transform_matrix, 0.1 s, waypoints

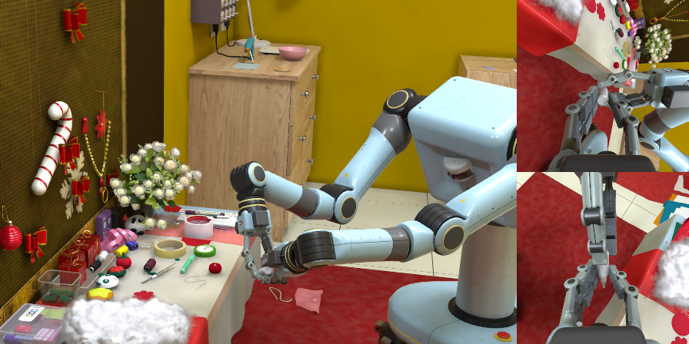R 739 -64 123, 17 54 -83, 98 -20 7, 18. L 743 -37 143, -10 -82 -56, -27 -52 81, 19. Camera 1718 1274 883, -56 -78 -30, -82 57 4
right matrix: 0.125 0.978 0.170 0.739 0.819 -0.198 0.539 -0.064 0.560 0.072 -0.825 0.123; gripper: 0.018
left matrix: 0.957 -0.271 -0.101 0.743 -0.233 -0.517 -0.823 -0.037 0.171 0.812 -0.559 0.143; gripper: 0.019

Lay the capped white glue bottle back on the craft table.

right matrix: 0.126 0.977 0.170 0.740 0.815 -0.199 0.545 -0.064 0.566 0.070 -0.821 0.123; gripper: 0.000
left matrix: 0.957 -0.272 -0.099 0.742 -0.231 -0.515 -0.825 -0.037 0.173 0.813 -0.556 0.142; gripper: 0.000
